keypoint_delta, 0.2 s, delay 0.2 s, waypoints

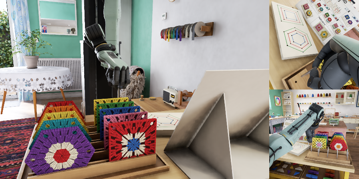R -67 166 789, 0 100 -1, 76 0 -66, 0, tips 22 45 129, 25 67 131, 8 52 85, -13 49 76. Camera 304, 0 20 98, 100 -2 0

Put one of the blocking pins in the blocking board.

R586500480502500502502500502t500502499i500498499m500500501r500500500
